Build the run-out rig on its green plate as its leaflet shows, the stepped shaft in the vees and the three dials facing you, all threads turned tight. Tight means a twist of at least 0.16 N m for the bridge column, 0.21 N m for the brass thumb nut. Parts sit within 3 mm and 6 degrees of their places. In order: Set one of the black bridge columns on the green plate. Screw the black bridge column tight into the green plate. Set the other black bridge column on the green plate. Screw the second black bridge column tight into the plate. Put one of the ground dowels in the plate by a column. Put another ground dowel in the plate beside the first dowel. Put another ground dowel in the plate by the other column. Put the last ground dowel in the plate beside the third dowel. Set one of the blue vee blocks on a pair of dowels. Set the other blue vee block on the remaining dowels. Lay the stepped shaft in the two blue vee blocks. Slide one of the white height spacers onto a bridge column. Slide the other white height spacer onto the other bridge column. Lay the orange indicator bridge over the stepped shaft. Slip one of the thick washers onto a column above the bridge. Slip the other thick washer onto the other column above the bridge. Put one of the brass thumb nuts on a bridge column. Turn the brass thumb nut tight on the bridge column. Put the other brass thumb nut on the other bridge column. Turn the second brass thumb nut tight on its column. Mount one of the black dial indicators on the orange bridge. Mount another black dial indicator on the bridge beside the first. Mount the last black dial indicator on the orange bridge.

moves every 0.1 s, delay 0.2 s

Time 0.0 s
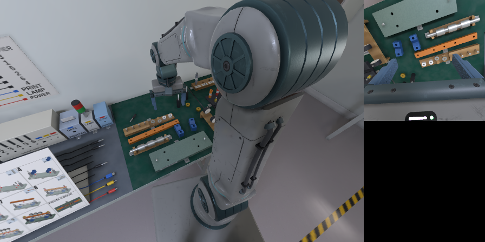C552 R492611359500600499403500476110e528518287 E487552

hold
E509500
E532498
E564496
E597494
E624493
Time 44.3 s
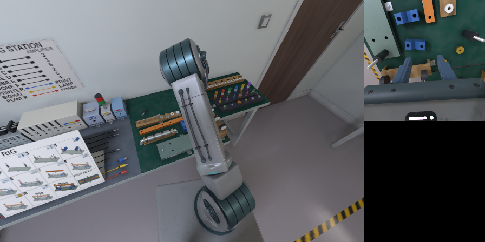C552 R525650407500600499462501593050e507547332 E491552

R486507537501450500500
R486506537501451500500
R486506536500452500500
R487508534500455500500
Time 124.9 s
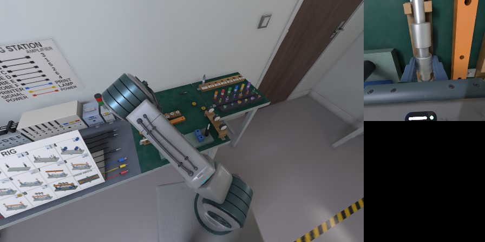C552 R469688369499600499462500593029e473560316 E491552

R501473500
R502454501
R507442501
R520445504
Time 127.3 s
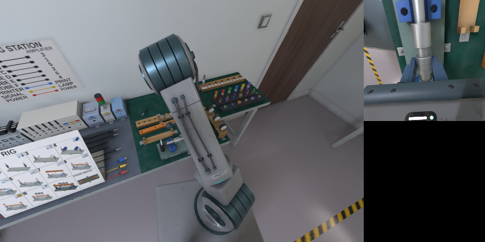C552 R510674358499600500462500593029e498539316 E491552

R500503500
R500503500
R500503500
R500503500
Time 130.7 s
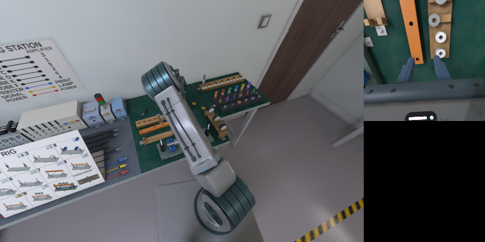C552 R500675408500600498462501593037e491564337 E491552

R499510508
R499503503
hold
hold
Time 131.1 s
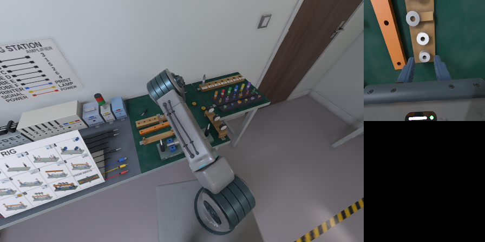C552 R497682418499600499462501593037e491576344 E491552

R500506500
R500513500
R501515500
R501512500
R500507500
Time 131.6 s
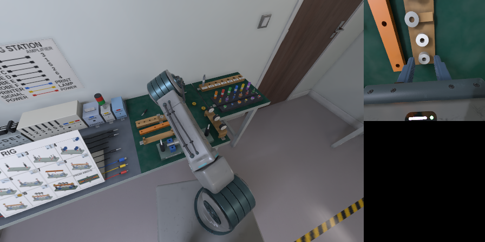C552 R497684418499600499462500593037e491577345 E491552

R500502500500500500462
R500500500
hold
hold
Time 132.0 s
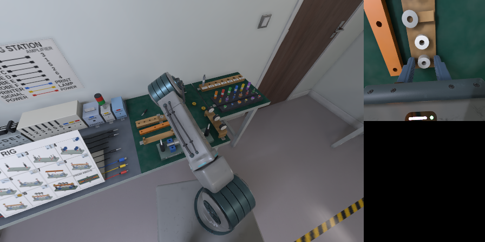C552 R497688418499600499462500593036e491579346 E491552

R500498499
R500488499
R501475499
R505460495
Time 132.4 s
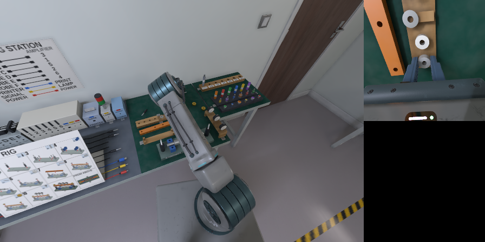C552 R497687418499600499462500593023e491579346 E491552

R511450489
R520449479
R530456469e509456473
R537466462
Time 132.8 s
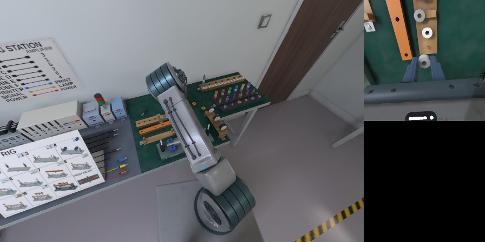C552 R501669415499600500462500593023e493567340 E491552

R540474458
R543480455
R544484455
R544486454
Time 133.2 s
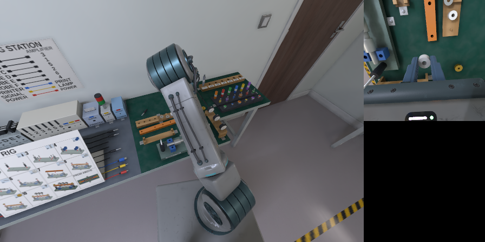C552 R516655398499600500462499593023e499549329 E491552

R544488455
R540494458
R534502465
R523510477
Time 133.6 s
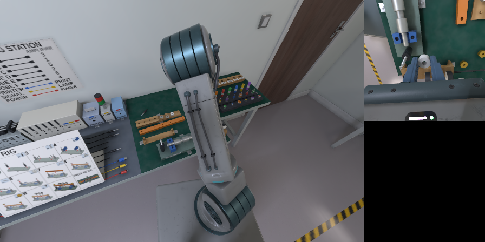C552 R535650379498600500462499593023e509535318 E491552

R512514488
R505510495e498503506
hold
hold
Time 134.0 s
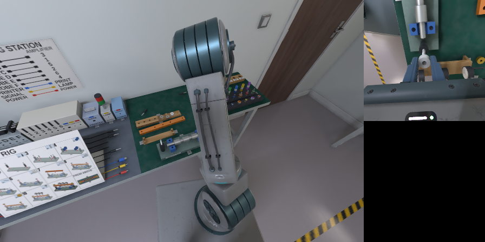C552 R543654370499600499462500593023e515532316 E491552

hold
hold
R500502500
R500505500
R500506500
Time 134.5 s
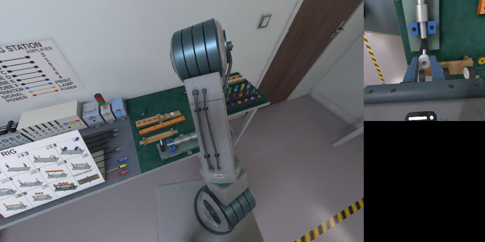C552 R543654370499600500462500593023e514532316 E491552

R500506500
R500505500
R500505500
R500506500
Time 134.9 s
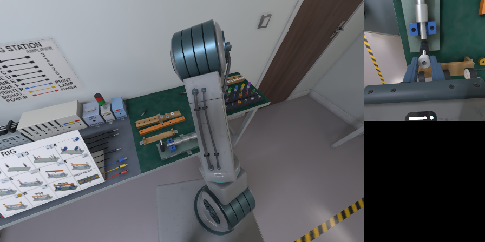C552 R543657371499600500462500593023e514533318 E491552

R500506500
R500506500
R500505500
R500505500
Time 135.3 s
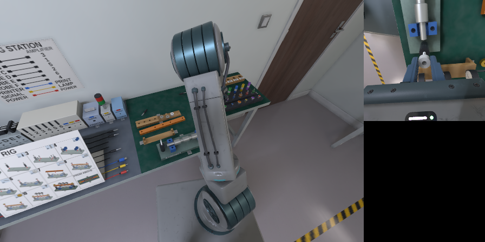C552 R543659371499600500462500593023e514535320 E491552

R500506500
R500506500
R500505500
R500505500
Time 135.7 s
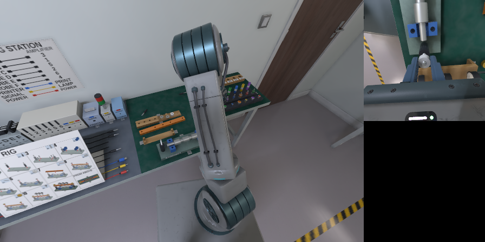C552 R543662371499600500462500593023e514536322 E491552

R500506500
R500506500
R500505500
R500505500
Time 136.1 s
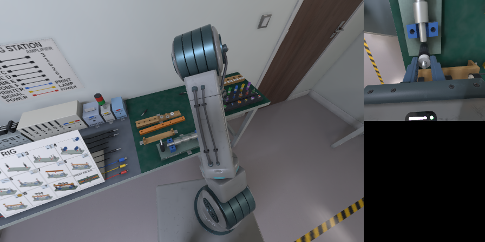C552 R543664371499600500462500593023e514537323 E491552

R500506500
R500506500
R500506500
R500505500
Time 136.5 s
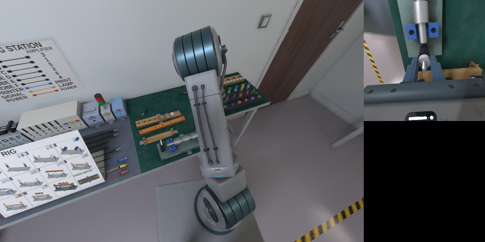C552 R543666371499600500463500593023e515538325 E491552

R500503500
R500500500
hold
hold
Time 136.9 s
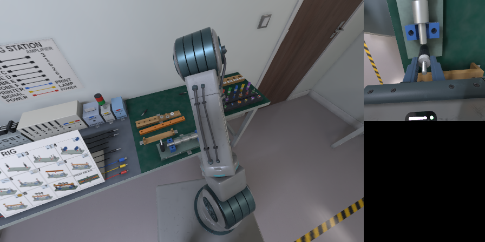C552 R543668371499600500462500593023e515539326 E491552

hold
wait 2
R500500500500500500510
R500500500500500500508
hold
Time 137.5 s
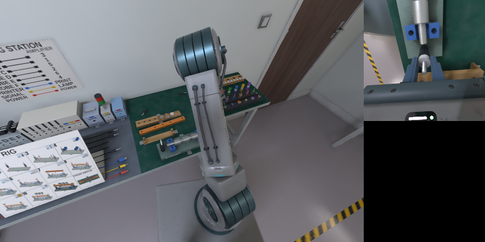C552 R543668371499600500462500593023e515539326 E491552

hold
R500497500
R500487500
R500475500
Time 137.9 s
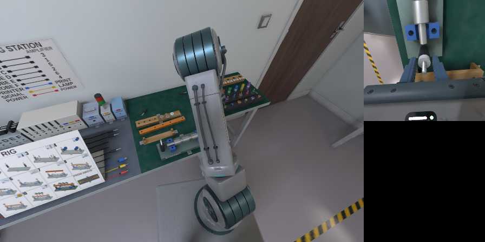C552 R543668371499600500462500593031e515539326 E491552

R498462502
R494457505500500500507
R484466512
R473481521
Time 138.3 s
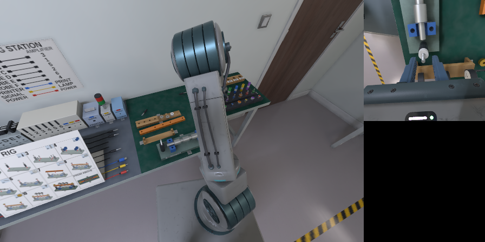C552 R543658371499600500462500593031e514534319 E491552

R462499531
R456513536
R454523537
R454527537
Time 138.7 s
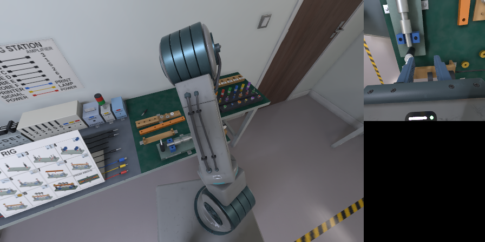C552 R530650381499600500462500593038e509534316 E491552

R455530536
R456532535
R456533535
R457533535
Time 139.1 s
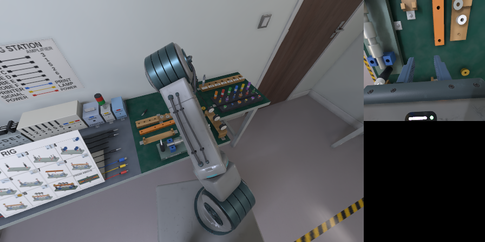C552 R510661396499600499462501593038e498547327 E491552

R461532531e481543520
R467529527
R478525518
R489519510
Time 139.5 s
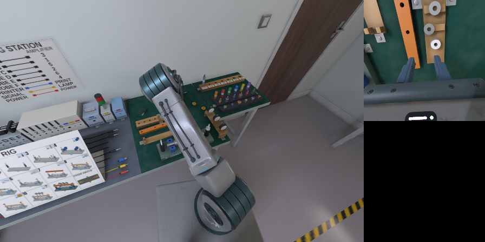C552 R493675410499600498462501593038e489565336 E491552

R496510504
hold
hold
hold
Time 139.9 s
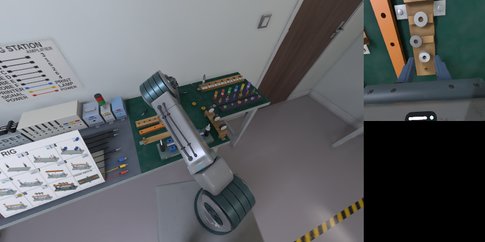C552 R488682414499600499462501593038e487575340 E491552

hold
R500507500
R500514500
R501516500
R501512500
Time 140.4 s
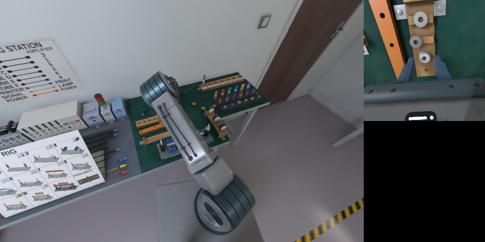C552 R488684414499600499462500593038e487575341 E491552

R500507500
R500502500500500500462
hold
hold
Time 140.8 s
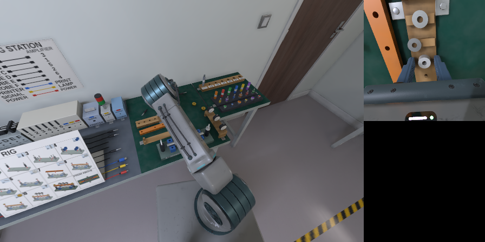C552 R488688414499600499462500593037e486578342 E491552

hold
R500498500
R500487500
R500474499
R499458496
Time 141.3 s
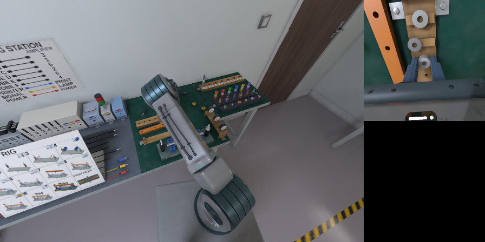C552 R488688414499600499462500593023e487578342 E491552

R498447490
R497447474
R495455458e495455459
R492466446
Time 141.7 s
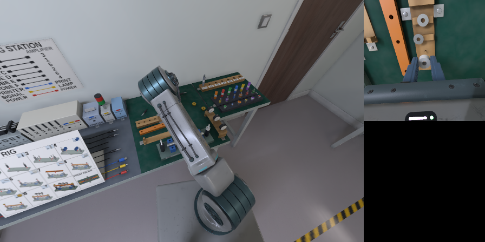C552 R488671412499600500462500593023e487567336 E491552

R491476439
R491485435
R491490434
R491493433
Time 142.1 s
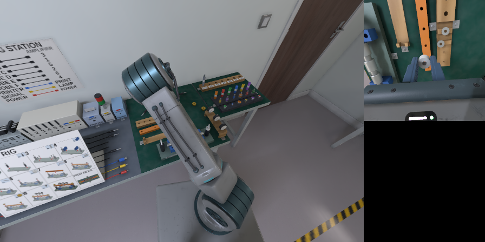C552 R485656391499600500462500593023e486548317 E491552

R491494434
R492496438
R492498445e509483463
R494504461
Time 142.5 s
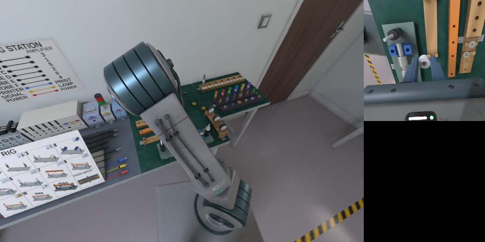C552 R481652363499600500462500593023e490534298 E491552

R496509476
R499508490
R500503497
hold
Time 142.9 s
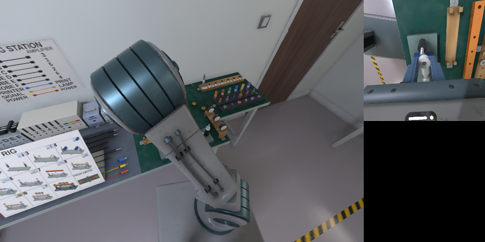C552 R478653345499600499462500593023e492530287 E491552

hold
hold
R500502500
R500504500
R500506500
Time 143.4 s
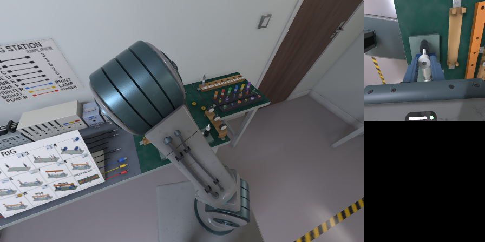C552 R478654344499600499462501593023e492530287 E491552

R500506500
R500506500
R500505500
R500505500
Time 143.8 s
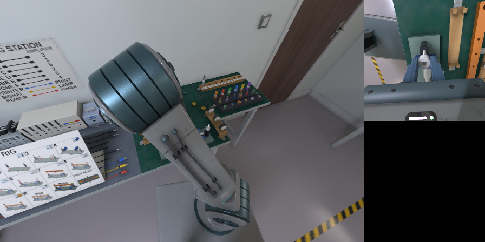C552 R478656344499600499462501593023e491531288 E491552

R500506500
R500506500
R500505500
R500505500
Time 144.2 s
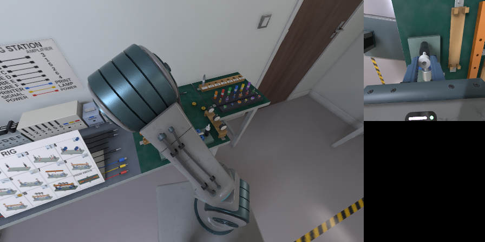C552 R478659344499600499462501593023e490532290 E491552

R500506500
R500506500
R501505500
R501505500
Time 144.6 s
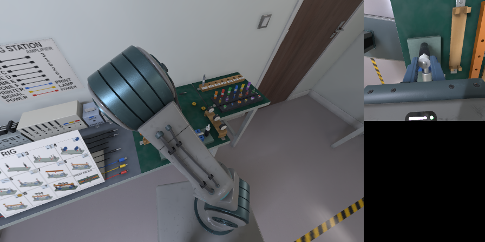C552 R478662344499600499462501593023e488533291 E491552

R500506500
R500506500
R500505500
R500505500
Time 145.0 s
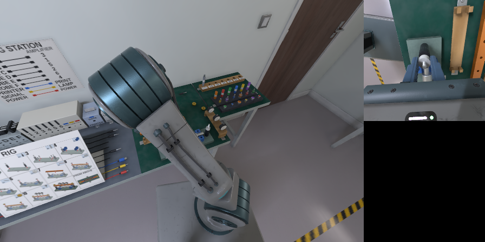C552 R478664344499600499462501593023e487534293 E491552

R500506500
R500506500
R500505500
R500505500
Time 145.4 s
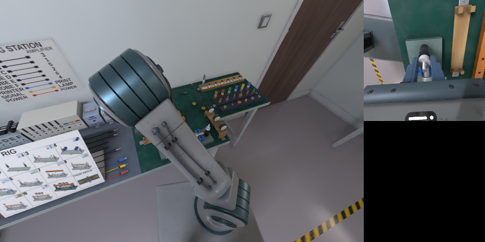C552 R478666344499600499462501593023e486536294 E491552

hold
hold
R500500500
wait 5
R500500500500500500510
R500500500500500500508
hold
hold
hold
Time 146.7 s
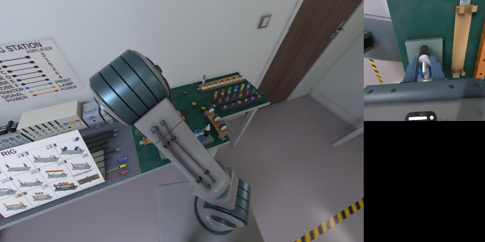C552 R478668344499600499462501593023e485537295 E491552

hold
R501495500
R501484500
R500471501
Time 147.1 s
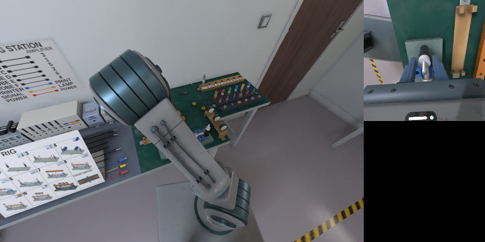C552 R478668344499600499462501593031e485537295 E491552

R499458502
R499457508
R499468518
R498487530500499500510
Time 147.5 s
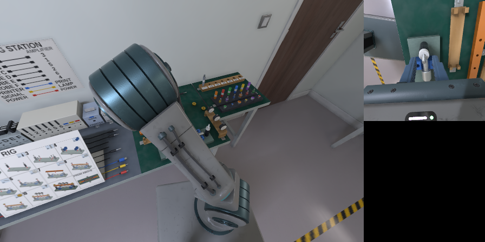C552 R478657345499600499462500593031e491531289 E491552

R497507542
R496523549
R495533552500499500500
R495538551
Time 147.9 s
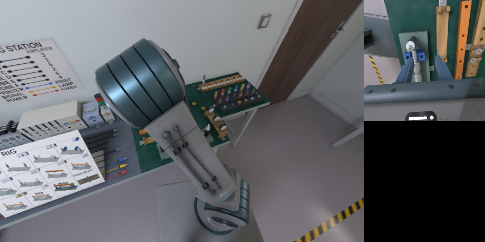C552 R477649354499600499462500592041e491532292 E491552

R496541549500499500500
R497541545
R497541538501499501500e489541536
R497537527e492535527
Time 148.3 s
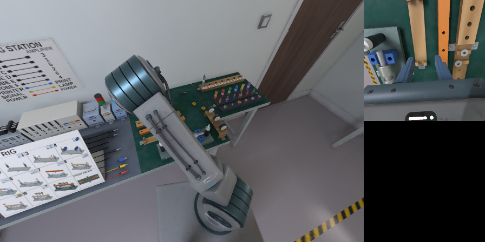C552 R475665378500600498460501592041e481548312 E491552

R498529515e495524518
R499519507501500500500e498514511
R500509502
hold
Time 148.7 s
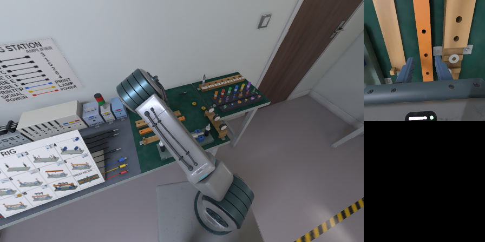C552 R474680390499600499460501591041e478563325 E491552

R500499500
hold
hold
R500506500
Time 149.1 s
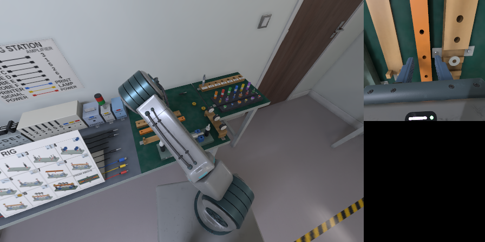C552 R474683391499600499460501591041e478565326 E491552

R500512500
R500514500
R500511500
R500507499
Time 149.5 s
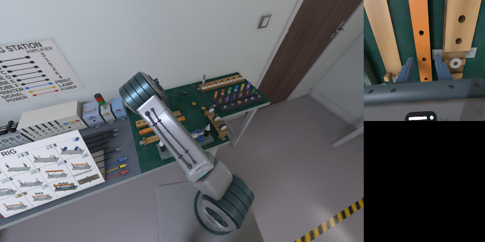C552 R474685391499600499460500591041e477566327 E491552

R500502500500500500460
hold
hold
hold
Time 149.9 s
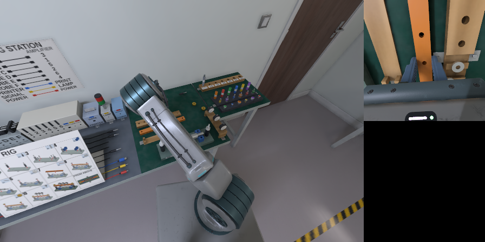C552 R474689391499600499460501591027e477568328 E491552

R501498500
R501488500
R502475499
R506459494
R512449488
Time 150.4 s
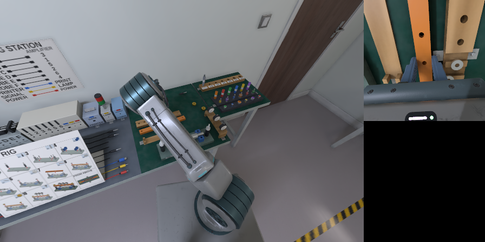C552 R474685391499600499460500591028e477567327 E491552

R522447480
R530453472500501500500
R537461466
R541468463499501500500e525463470
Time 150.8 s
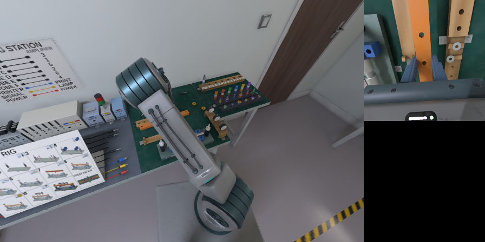C552 R481665384499600500460500592028e483552319 E491552

R543473461499501500500
R542478460
R539485463500501499500
R533494469499502499500
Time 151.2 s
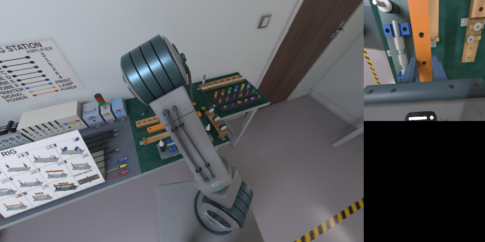C552 R498652369499600500461499592028e494535306 E491552

R522504480
R512511490
R505508496500500500500
hold
